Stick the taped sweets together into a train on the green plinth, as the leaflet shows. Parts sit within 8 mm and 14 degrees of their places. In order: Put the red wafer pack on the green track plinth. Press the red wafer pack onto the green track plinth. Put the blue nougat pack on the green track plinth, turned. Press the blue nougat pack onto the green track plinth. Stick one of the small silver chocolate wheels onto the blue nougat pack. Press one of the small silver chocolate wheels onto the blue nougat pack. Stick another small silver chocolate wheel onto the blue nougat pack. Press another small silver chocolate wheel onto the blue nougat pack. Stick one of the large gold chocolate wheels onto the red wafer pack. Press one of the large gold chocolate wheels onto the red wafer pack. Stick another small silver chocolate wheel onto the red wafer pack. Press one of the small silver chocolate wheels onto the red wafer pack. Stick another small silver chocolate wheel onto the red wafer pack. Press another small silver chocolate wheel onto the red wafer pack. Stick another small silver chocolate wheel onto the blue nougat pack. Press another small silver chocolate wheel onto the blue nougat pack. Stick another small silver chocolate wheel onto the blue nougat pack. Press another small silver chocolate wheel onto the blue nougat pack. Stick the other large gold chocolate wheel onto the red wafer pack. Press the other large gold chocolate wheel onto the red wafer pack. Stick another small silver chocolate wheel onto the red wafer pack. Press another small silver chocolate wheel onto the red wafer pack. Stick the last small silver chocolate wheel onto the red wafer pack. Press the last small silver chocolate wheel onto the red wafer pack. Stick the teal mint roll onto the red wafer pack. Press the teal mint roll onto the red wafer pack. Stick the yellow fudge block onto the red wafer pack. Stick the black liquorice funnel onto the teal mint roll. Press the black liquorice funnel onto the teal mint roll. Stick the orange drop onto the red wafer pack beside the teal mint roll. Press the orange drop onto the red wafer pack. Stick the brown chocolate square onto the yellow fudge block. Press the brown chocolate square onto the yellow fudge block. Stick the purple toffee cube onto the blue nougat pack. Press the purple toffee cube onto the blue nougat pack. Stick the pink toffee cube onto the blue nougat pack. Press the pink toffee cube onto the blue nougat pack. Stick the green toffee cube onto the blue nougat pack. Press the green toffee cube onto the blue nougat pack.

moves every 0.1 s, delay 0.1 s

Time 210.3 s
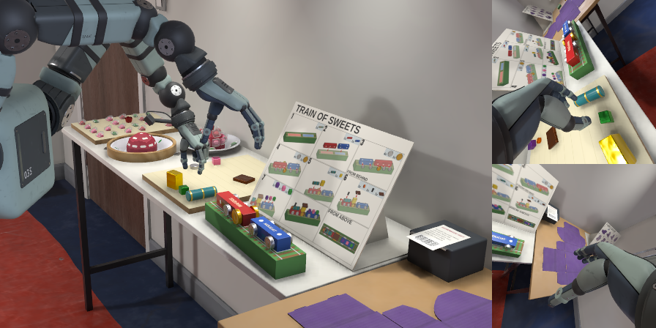C519 R497585545500600500599500488081t513490603i518589604m503590605r489590602e412531515 L469645676493600499422495562024t513486605i512435605m505464562r492466555e423540673

L496502546487488507500e495530534
L496503546487488507500e490535537
L497504545486488506500e486541539
L497504546485488505500e483550538
L498505546485489504500e480560536
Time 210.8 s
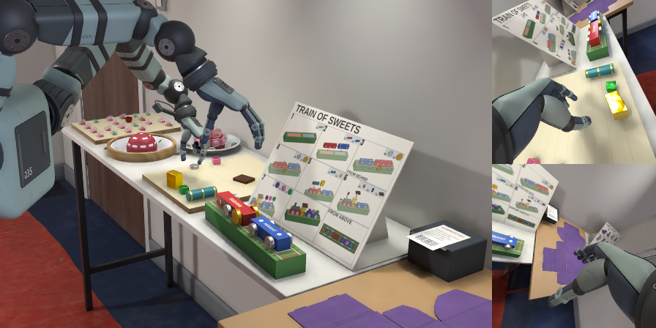C519 R498585545500600500599500488081t513490603i518589604m503590605r489590602e412531515 L467647700483594471410497544024t513486605i512435605m505464562r492466555e418556692

L498506545486489504500e477569532
L498508543489490503500
L498510540492492502500
L498510529494495501500
L497510517
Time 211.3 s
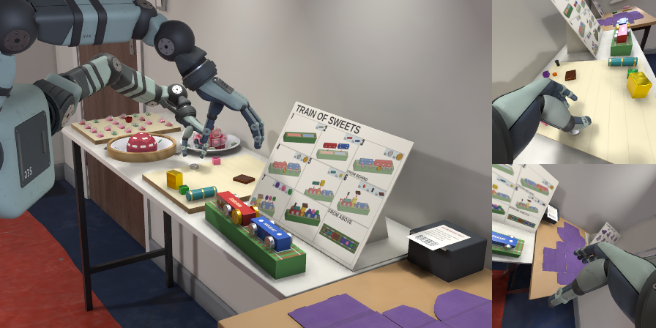C519 R497585545500600500599500488081t513490603i518589604m503590605r489590602e412531515 L467652722485584447404500528025t513486605i512435605m505464562r492466555e407588706

L498506507499499500500
L499503502
L499500500
hold
hold
